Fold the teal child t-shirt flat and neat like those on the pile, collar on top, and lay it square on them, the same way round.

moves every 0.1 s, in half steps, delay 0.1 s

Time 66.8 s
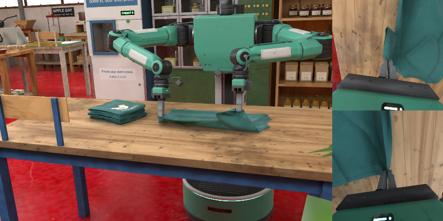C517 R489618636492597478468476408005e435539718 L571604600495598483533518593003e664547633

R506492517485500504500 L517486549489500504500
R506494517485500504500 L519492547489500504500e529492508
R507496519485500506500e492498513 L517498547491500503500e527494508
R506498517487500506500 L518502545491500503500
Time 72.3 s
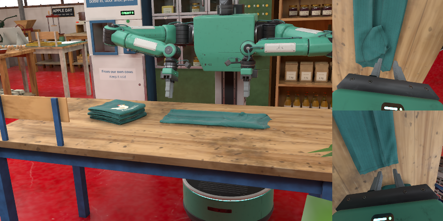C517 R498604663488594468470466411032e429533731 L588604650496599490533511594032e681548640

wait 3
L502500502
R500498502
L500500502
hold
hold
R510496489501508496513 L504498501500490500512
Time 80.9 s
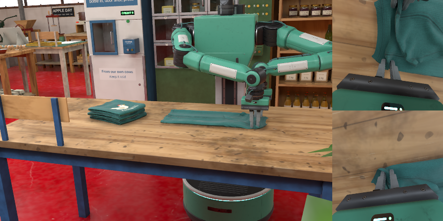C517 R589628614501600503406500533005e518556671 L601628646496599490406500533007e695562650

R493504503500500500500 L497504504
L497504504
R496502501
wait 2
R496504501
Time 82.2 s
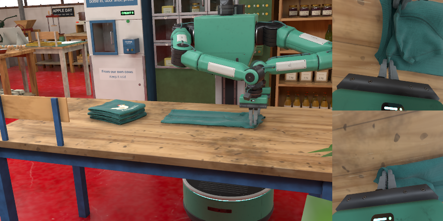C517 R587625615501600504406500533005e514554671 L599625647496599490406500533006e693561648

R487466508 L487466506
R483466508 L485466508
R483464508 L483464508
R480462509 L480462509
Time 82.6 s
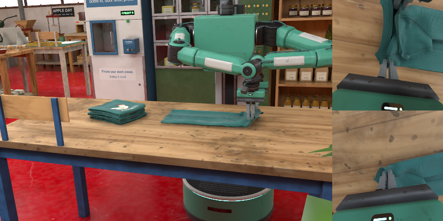C517 R584618615501600503406500533005e510550671 L597618648496599490406499533006e690560646

R478462511 L480462511500500498500
R476460511 L478462511
R474460510 L474462510
R474460512 L472460510e466482481
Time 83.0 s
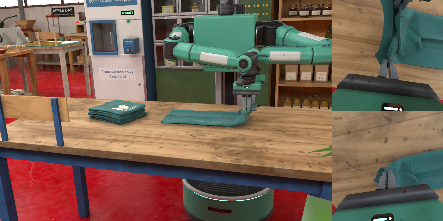C517 R579610617501600503406500533005e504545672 L592611650497599490406500533006e684557642

R472458512 L472460512498500498500e463480478
R470458512498500498500 L470460512e461482478
R468460513 L468460513
R466460513 L466458513
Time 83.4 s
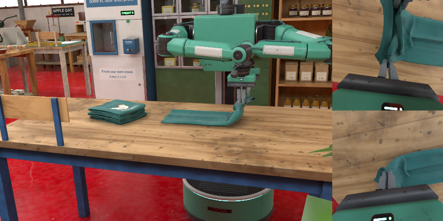C517 R574603619502600503406501533005e496541673 L586603651498599490406501533006e676553638

R466458513500500498500 L467460515500500498500
R465460515 L465460515
R461458516500500498500 L461460515498500498500
R459460516498500498500 L461460516499500496500
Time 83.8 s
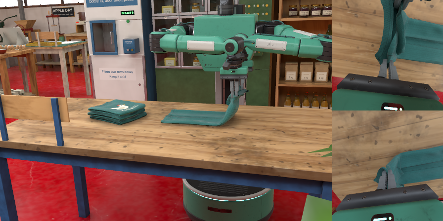C517 R567594622503600503406502533005e488537676 L579594654499599490406502533006e666550634

R459462516499500496500 L459462516499500496500
R457466518499500496500 L457466518e439460487
R455468518499500496500 L455470518498500498500e443444488
R453470519499500496500 L453470519499500496500e439450491
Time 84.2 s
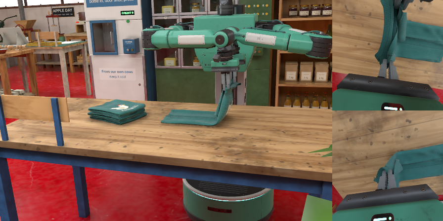C517 R558587625506600501406505533005e478534680 L571587657501599489406505533006e654541631

R451472519499500496500 L451472519499500494500e434454492
R448478521499500494500 L450478521499500494500e434450496
R451482519499500494500 L453482519497500495500e439454499
R470490514 L470490514e462480500
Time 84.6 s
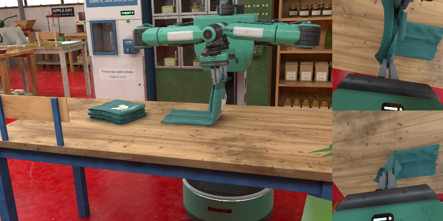C517 R548582628510600500406509533005e467533686 L561582660505599488406509533006e640531630

R489496506
hold
L504500501500500500500
hold
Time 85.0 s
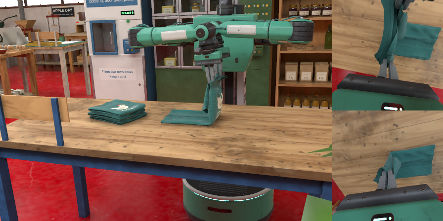C517 R545581629511599500406510533004e466533687 L558581661506599487406510533006e638531630

R500498502
hold
hold
hold
hold
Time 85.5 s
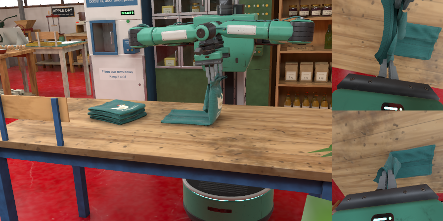C517 R545581629511599500406510533005e466533686 L558581661506599487406510533006e638531630

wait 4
R495504503498500500500 L495504505
R489510506 L489510506498500498500
R485514508498500498500 L485514508499500496500
R483514508499500496500 L483514508499500496500
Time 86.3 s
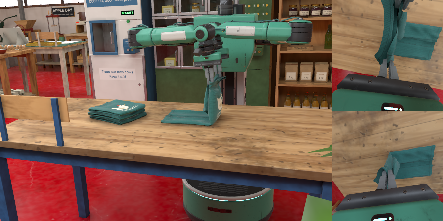C517 R543583630511599499406511533005e464534688 L556583662507599486406512533006e635531630

R480516509499500496500 L480514509
R478514509499500496500 L480514509498500498500
R478512509499500496500 L476514511499500496500
R474512510499500496500 L474512510499500496500
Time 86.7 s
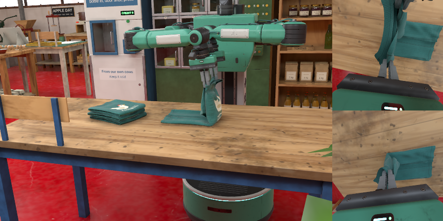C517 R539587631514599499407514533004e459537691 L552587663510598486406514532006e629533630

R472512512499500496500 L472510512499500496500
R470510514499500496500 L472510514499500496500
R468508513499500496500 L468510513499500496500
R466508513499500496500 L467510515499500496500e456482510
